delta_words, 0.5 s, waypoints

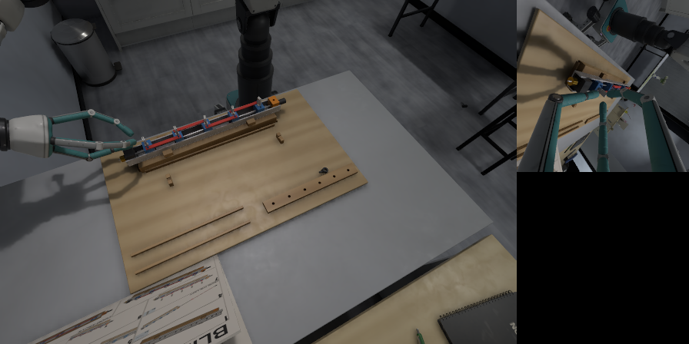R -291 501 361, 75 56 37, 48 -83 28, 18, tips 0 -15 200, 14 8 199, -13 8 199. Base. Camera 607, 3 87 49, 100 -3 0

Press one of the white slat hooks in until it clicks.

R right 3 up 2 away 2 tipnear 12 ccw 8 tipleft 1 close 13t500509500i494497500m506496500 B501500500
